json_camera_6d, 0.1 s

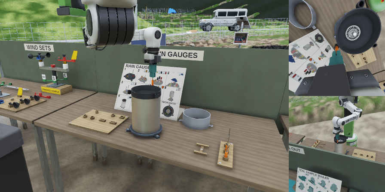R 48 -122 1106, 0 95 32, -73 22 -65, 2. Base. Camera 548, 0 -95 -33
{"arm": {"position": [0.048, -0.122, 1.106], "rotation": [0.681, 0.237, -0.692, -0.732, 0.218, -0.646], "gripper": 0.002}, "base": [0.000, 0.000, 0.000]}

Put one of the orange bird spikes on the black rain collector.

{"arm": {"position": [0.048, -0.117, 1.108], "rotation": [0.681, 0.237, -0.693, -0.732, 0.218, -0.646], "gripper": 0.000}, "base": [0.000, 0.000, 0.000]}
